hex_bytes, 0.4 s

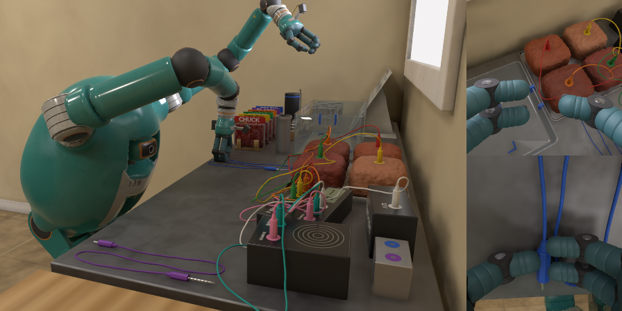R -36 345 1220, -7 100 -2, -32 -4 -95, 3, tips 0 -11 129, 12 9 130, -12 9 130. L 245 -2 1266, 50 66 -56, -75 0 -66, 22, tips 0 20 130, 12 -20 131, -12 -19 130. Base. Camera 346, 0 26 97, 100 1 0

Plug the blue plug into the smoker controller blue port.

8B397F5AD800800800FFF800800800800800800800800800800800800800800800D32800800800800800800800800800800800800
